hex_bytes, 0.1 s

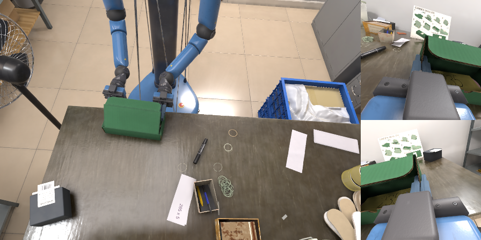R -293 887 518, -17 1 -99, -99 3 17, 6. L -50 886 486, -9 1 -100, -100 -3 9, 6. Base. Camera 973, 4 88 47, 100 -5 0

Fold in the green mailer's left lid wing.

800800800800800800FFB800800800800800800FFF800800800
